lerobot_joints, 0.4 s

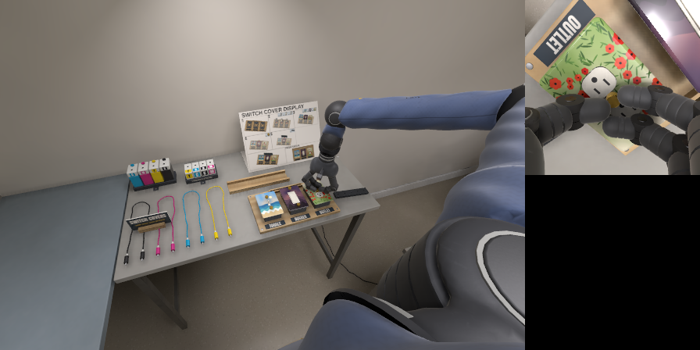R joints 93 81 -111 110 -72 -6 90, 560 -610 920, 1 1 -100, 88 48 1, 0, tips 0 -13 158, 15 14 159, -15 2 154. Torso joints 815. Base. Head -32 43. Camera 124 -54 1635, 62 -38 -69, -53 -85 0
{"j1.pos": 92.6, "j2.pos": 81.4, "j3.pos": -110.8, "j4.pos": 110.4, "j5.pos": -72.1, "j6.pos": -6.1, "j7.pos": 89.6, "grip.pos": 0, "thumb_x.pos": 0.0, "thumb_y.pos": -13.4, "thumb_z.pos": 158.1, "index_x.pos": 15.2, "index_y.pos": 13.9, "index_z.pos": 159.4, "middle_x.pos": -15.2, "middle_y.pos": 1.6, "middle_z.pos": 154.4, "t1.pos": 814.6, "forward.pos": 0.0, "left.pos": 0.0, "turn_left.pos": 0.0, "pan.pos": -31.9, "tilt.pos": 43.0}

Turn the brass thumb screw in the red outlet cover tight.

{"j1.pos": 89.7, "j2.pos": 81.8, "j3.pos": -107.5, "j4.pos": 110.8, "j5.pos": -73.0, "j6.pos": -6.4, "j7.pos": 129.3, "grip.pos": 0, "thumb_x.pos": 0.0, "thumb_y.pos": 1.8, "thumb_z.pos": 149.0, "index_x.pos": 15.2, "index_y.pos": -2.1, "index_z.pos": 152.4, "middle_x.pos": -15.2, "middle_y.pos": -1.9, "middle_z.pos": 153.4, "t1.pos": 814.7, "forward.pos": 0.0, "left.pos": 0.0, "turn_left.pos": 0.0, "pan.pos": -31.9, "tilt.pos": 43.0}
